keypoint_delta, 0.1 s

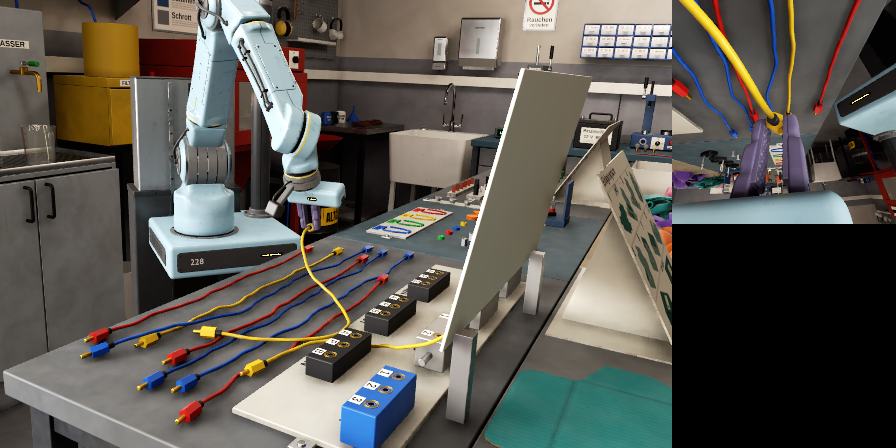R -43 285 1149, 12 93 35, -95 0 32, 13. Camera 393, 1 24 97, 100 -4 0

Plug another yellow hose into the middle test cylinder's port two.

R501554504501486528527486521
